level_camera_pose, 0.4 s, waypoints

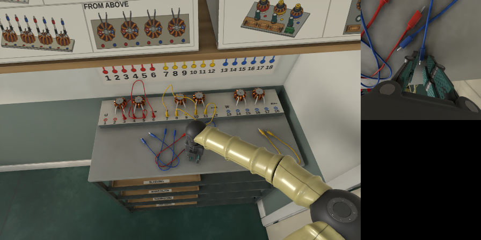R 43 942 409, 1 100 0, 95 -1 -33, 22. Base. Camera 965, -2 84 54, 100 3 0
R511735352501600500595499467022 B500500500

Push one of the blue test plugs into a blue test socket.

R514735354501600500595499467022
